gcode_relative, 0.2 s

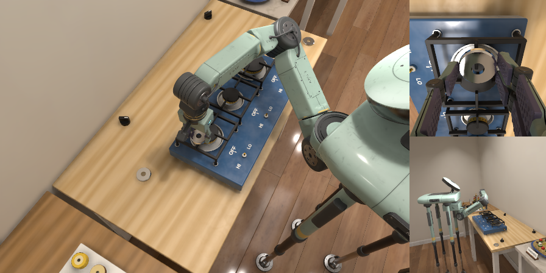R 517 258 166, 5 -9 -99, 94 34 2, 50. Base. Camera 138 553 983, 38 -32 -87, -65 -76 0

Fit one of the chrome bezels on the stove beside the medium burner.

G91 G1 X-40.0 Y-33.3 Z-1.3 A-0.3 B0.1 C-17.1 S44.5
